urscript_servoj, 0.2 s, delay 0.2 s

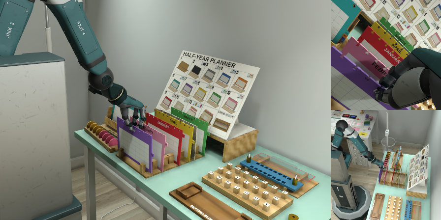R joints 91 15 139 -15 0, 64 -439 152, 0 -7 -100, -3 -100 7, 0, tips 14 42 124, 22 52 126, 2 53 124. Torso joints 674. Base. Camera -794 165 603, 71 -62 -34, -64 -76 5
servoj([1.5965, 0.2614, 2.4323, -0.2687, 0.0016])
rq_move(255)
set_thumb([0.014, 0.042, 0.124])
set_index([0.022, 0.052, 0.126])
set_middle([0.002, 0.053, 0.124])
set_torso([0.674])
set_base([0.000, 0.000, 0.0000])

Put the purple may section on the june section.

servoj([1.5971, 0.0327, 2.3817, 0.0117, 0.0007])
rq_move(254)
set_thumb([0.020, 0.077, 0.104])
set_index([0.018, 0.025, 0.112])
set_middle([0.004, 0.042, 0.119])
